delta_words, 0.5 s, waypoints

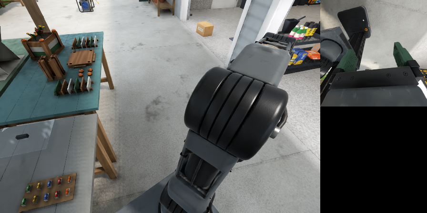R 307 375 400, 0 100 0, 83 0 55, 94. Base. Head -34 46. Camera 713, 0 72 70, 100 0 0

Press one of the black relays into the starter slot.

R right 0 B533504630
